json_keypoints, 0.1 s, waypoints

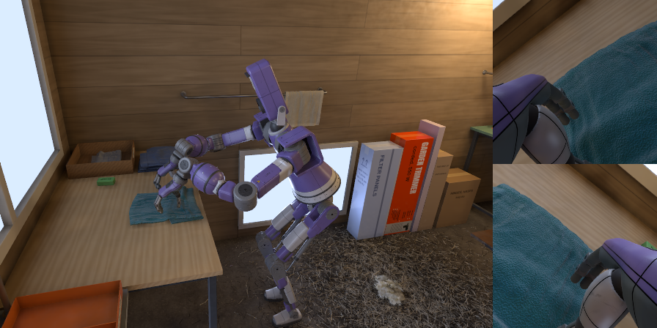R 632 -78 54, -5 0 -100, 100 1 -5, 60, tips 15 9 124, 21 84 126, 4 84 125, -12 85 121. L 632 110 53, -6 -1 -100, -100 -3 6, 60, tips 15 -9 124, 21 -84 125, 4 -84 125, -12 -85 121. Base. Camera 643 1438 837, -24 -88 -40, -97 25 2
{"right": {"points": [639.0, -78.1, 173.9, 592.7, -78.1, 56.2, 672.2, -77.4, 51.9], "thumb": [15.0, 9.4, 124.3], "index": [21.1, 84.0, 125.6], "middle": [4.1, 83.9, 125.1], "ring": [-12.4, 84.6, 121.5]}, "left": {"points": [638.7, 110.6, 172.5, 591.9, 108.6, 55.0, 671.4, 111.2, 50.4], "thumb": [15.2, -9.3, 124.5], "index": [21.2, -83.8, 125.4], "middle": [3.7, -84.1, 125.4], "ring": [-12.4, -84.6, 121.3]}, "base": [0.0, 0.0, 0.000]}

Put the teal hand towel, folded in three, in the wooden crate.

{"right": {"points": [639.9, -77.7, 148.7, 594.1, -78.3, 30.9, 673.3, -77.3, 26.9], "thumb": [15.1, 9.7, 124.2], "index": [21.1, 84.2, 125.6], "middle": [4.1, 84.1, 125.1]}, "left": {"points": [638.8, 109.2, 147.7, 592.3, 108.8, 30.1, 671.8, 110.1, 25.6], "thumb": [15.2, -9.7, 124.4], "index": [21.1, -84.0, 125.4], "middle": [3.8, -83.9, 125.4], "ring": [-12.4, -84.8, 121.3]}, "base": [0.0, 0.1, 0.000]}
